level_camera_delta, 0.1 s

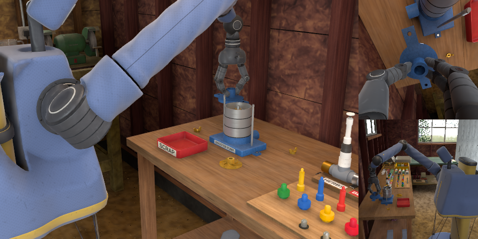R 205 429 1617, 0 100 0, -97 0 -24, 24, tips 0 -23 176, 15 23 178, -15 22 178. Base. Camera 594, -1 32 95, 100 2 0

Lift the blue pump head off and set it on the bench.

R501544515501500500485t500523490i500480492m500481493 B500500500
